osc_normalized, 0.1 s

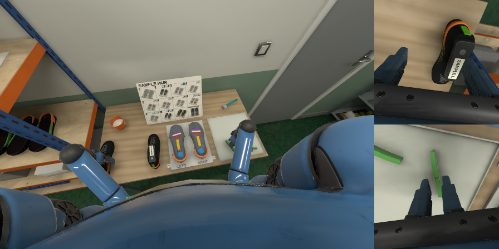R 349 -355 65, 0 0 -100, -35 94 0, 22. L 342 401 142, 9 6 -99, -1 100 6, 94. Base. Head -10 60. Camera 96 -12 852, 49 -9 -87, -18 -98 0

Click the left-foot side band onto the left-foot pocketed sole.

[0.006, 0.002, -0.034, 0.001, 0.000, 0.008, 0.54, 0.000, 0.000, 0.000, 0.000, 0.000, 0.000, -1.00, 0.000, 0.000, 0.000, 0.000, 0.000]
